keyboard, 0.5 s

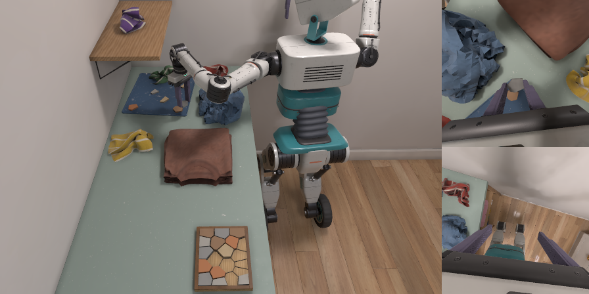R 398 686 1754, 0 100 0, 99 0 15, 128. L -175 962 1396, 1 100 0, -61 0 -79, 44. Base. Camera 1060, 0 67 74, 100 0 0

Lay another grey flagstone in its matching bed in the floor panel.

R> a1 f1 L> s1 x10 B -131 -18 16.6
